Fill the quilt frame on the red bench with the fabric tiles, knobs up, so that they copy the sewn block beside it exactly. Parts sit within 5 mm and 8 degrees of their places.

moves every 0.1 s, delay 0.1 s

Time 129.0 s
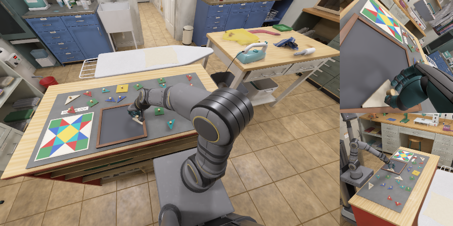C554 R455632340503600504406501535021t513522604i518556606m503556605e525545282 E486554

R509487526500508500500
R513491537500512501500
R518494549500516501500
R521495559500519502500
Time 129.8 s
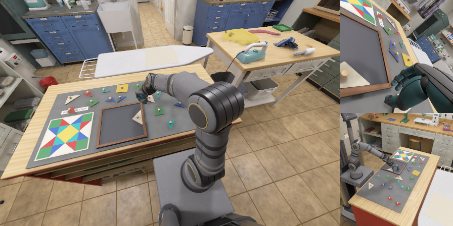C554 R463626365502600503419500559021t513522604i518556606m503556605e523547290 E486554

R525499566501522501500
R524500566501522501500
R524501566501521501500
R524502567501521502500
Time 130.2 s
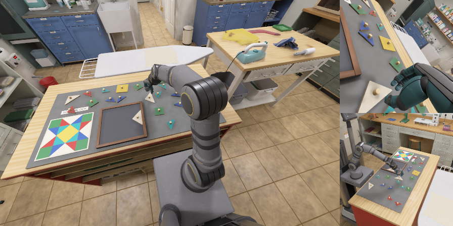C554 R470626385501600502435499576021t513522604i518556606m503556605e520552300 E486554

R524503567501521502500
R524504566501521502500
R523504562500520501500
R521504557500519501500
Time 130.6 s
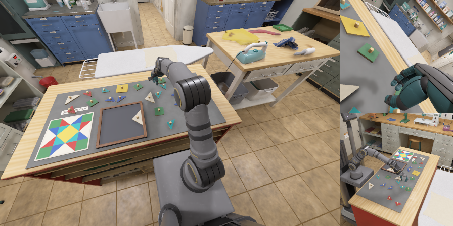C554 R477627406500600502454498589021t513522604i518556606m503556605e516560312 E486554

R517503547501515501500
R513503536501512501500
R508501522
hold
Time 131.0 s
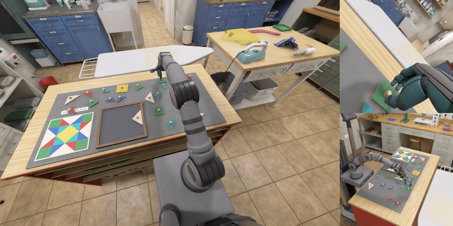C554 R482628422499600502471498596021t513522604i518556606m503556605e513571322 E486554

hold
hold
hold
R500506500
R500512500
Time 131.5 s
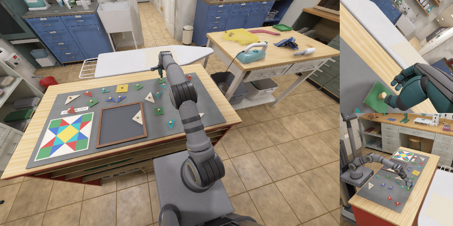C554 R483628425499600502474498596021t513522604i518556606m503556605e512574324 E486554

R500518500
R500519500t500501500i500499500
R500515500t500503500i500498500m500499500
R500511500t500502500m500498500
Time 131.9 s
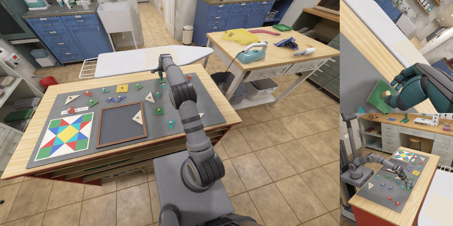C554 R483633425499600502474498596021t513523604i518556606m503556605e512575324 E486554

Rt500502500i500498500
Rt500501500
Rt499500500
Rt500502500i500496500m500497500
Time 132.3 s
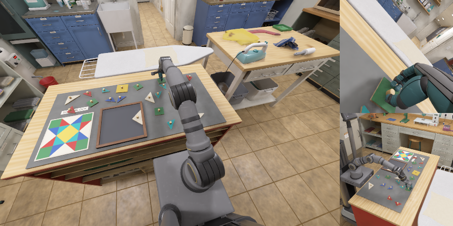C554 R483635425499600502474497596017t513525604i518554606m503555605e512576324 E486554

Rt500505500i500494500m500495500
Ri500494500m500495500
Rt500505500i500494500m500494500
Rt500500499i500499500m500494500
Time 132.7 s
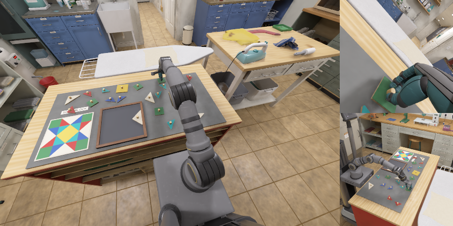C554 R483635425499600502474498596009t513528605i518549606m503550606e512576324 E486554

Rt500499500m500494500
Rt500504499i499495498m500499499
Rm500501499
R501498500
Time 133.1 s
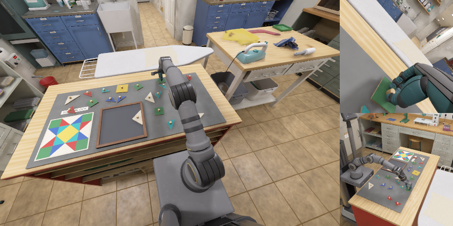C554 R483635425499600502474498596007t513527605i518548606m503545606e512576324 E486554

R501490500i500496499
R501481499
R498474494500501500500
R494472488
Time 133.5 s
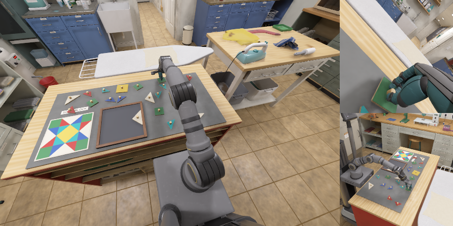C554 R483633425499600502474498596007t512528605i518547606m503547605e512575324 E486554

R487477477
R482484468500501500500
R476490457500502500500
R471494449500503500500
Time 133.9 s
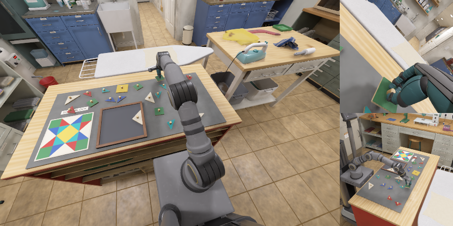C554 R480626420499600503475497597007t512528605i518547606m503547605e511569319 E486554

R468496444500503500500
R467497442500503500500
R468498441499503500500
R468499441499503500500
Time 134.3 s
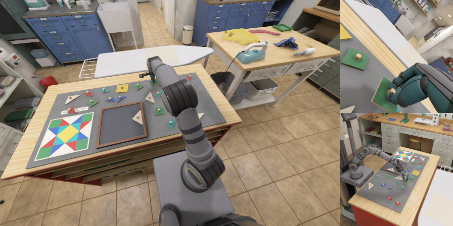C554 R471625403499600503478497597007t512528605i518547606m503547605e507559306 E486554

R468501441499503500500
R467501442
R467502442500503500500t502504499i499497499m500499500
R467502442
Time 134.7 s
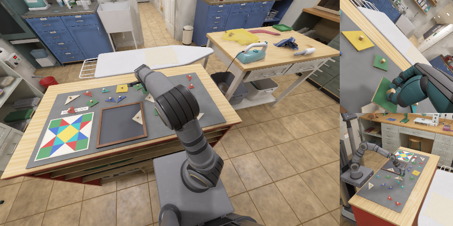C554 R461625385499600503481497598007t512528605i518547606m503547605e505554293 E486554

R469503445499503500500
R472503450
R477502459499502500500
R482502468500502500500
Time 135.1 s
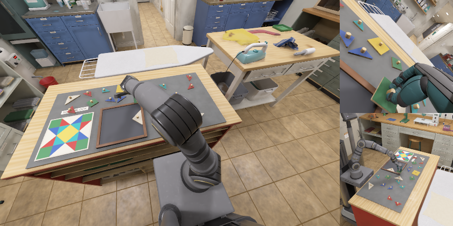C554 R451625367499600503484497599007t513528605i518548606m503547606e504552283 E486554

R489501480
hold
hold
hold
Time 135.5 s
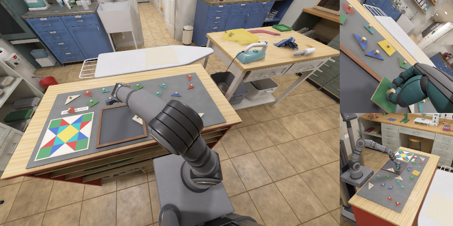C554 R446626359499600503485497599007t513528605i518548606m503547606e504551280 E486554

hold
R501506500499499501500
R502513500499498502500
R502518500
R502518501
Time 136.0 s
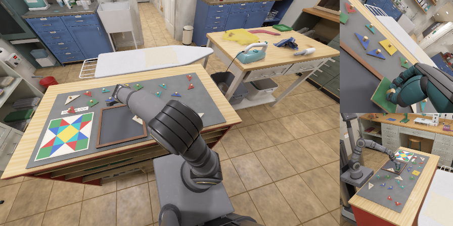C554 R446628359498600502484498599007t513528605i518548606m503547606e504551280 E486554

R504514503
R506510505
R507505506
R506503505t500503499i500497499
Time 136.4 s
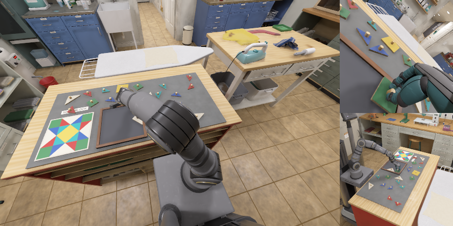C554 R447633359498600502484498599007t513528605i518548606m503547606e503552280 E486554

R504502504t500501500i500499500
Rt500499500i500501500m500501500
Rt500499500i500502500m500502500
Rt500498500i500503500m500503500
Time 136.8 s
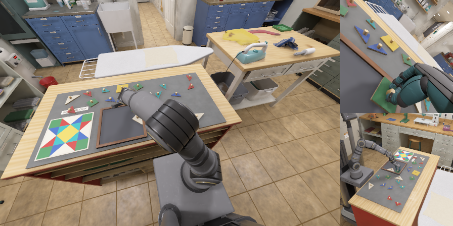C554 R448633360498600502484498599009t512526605i518548606m503547605e503552281 E486554

Rt500498500i500503500m500503500
Rt500495500i500507500m500507500
Rm500507500
R501499500t500498500
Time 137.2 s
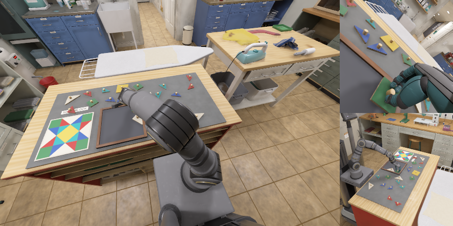C554 R448633360498600502484498599018t512523605i518553606m503553605e502552281 E486554

hold
Rt500501500
hold
hold
Rt500501499i500500499
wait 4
R501493500
R502487500
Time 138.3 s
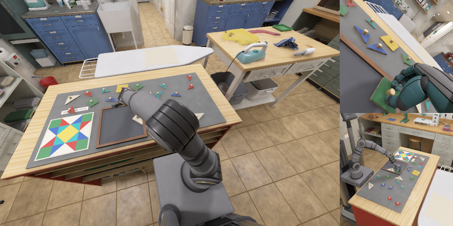C554 R448633360498600502484498599021t512523604i518556605m503556605e503552281 E486554

R506483505500502500500
R512484511500505500500
R521488523500509500500
R529491533500513499500
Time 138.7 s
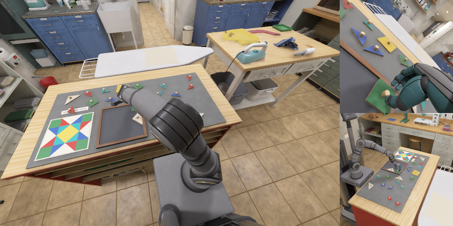C554 R450629361498600502485498599021t512523604i518556605m503556605e505551281 E486554

R536496541500517499500
R539499544500518498500
R536502539500517499500
R529503532500513499500
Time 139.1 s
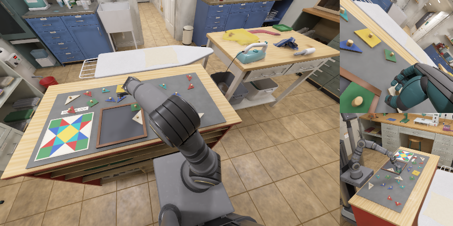C554 R459627372499600502501498600021t512523604i518556605m503556605e503552284 E486554

R519502520
R510501511501504499500
hold
R502500501500501500500
